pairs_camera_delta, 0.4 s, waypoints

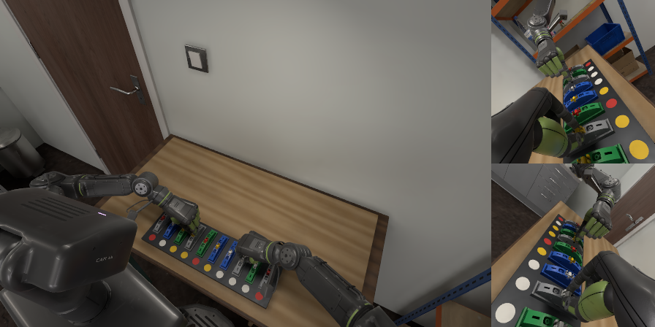R -6 294 830, -18 54 82, -83 -53 17, 0, tips 15 36 124, 16 56 126, 6 44 65, -10 42 58, -21 40 53. L -178 229 891, 26 74 62, -87 -10 48, 0, tips 15 -37 125, 16 -56 126, 7 -45 64, -10 -42 57, -22 -41 52. Base. Camera 883, -1 -67 -74

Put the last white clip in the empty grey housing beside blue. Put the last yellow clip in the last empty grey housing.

R: position x=-6 y=-1 z=+4 rotation rx=-4.2 ry=+5.4 rz=-5.5 grip=+1 thumb thumb_x=+1 thumb_y=+8 thumb_z=-2 index index_x=+1 index_y=-8 index_z=-3 middle middle_x=+0 middle_y=+0 middle_z=+0 ring ring_x=+0 ring_y=+0 ring_z=+0 little little_x=+0 little_y=+0 little_z=+0 | L: position x=+4 y=+2 z=+1 rotation rx=+4.3 ry=-5.8 rz=+5.2 thumb thumb_x=+1 thumb_y=-10 thumb_z=-3 index index_x=+1 index_y=+11 index_z=-3 middle middle_x=+0 middle_y=+0 middle_z=+0 ring ring_x=+0 ring_y=+0 ring_z=+0 little little_x=+1 little_y=+1 little_z=+1 | base forward=+0 left=+0 turn_left=+0.0
